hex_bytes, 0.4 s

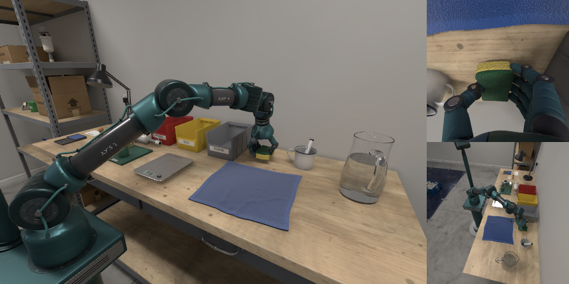R 224 368 855, 15 96 23, -85 0 53, 45, tips 0 -33 144, 35 29 147, 12 31 147, -12 30 147, -35 29 146. Camera 423, -1 35 94, 100 2 0

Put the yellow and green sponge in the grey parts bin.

7769113988557737EEC458007BD80C800800800800800800800800800800800800
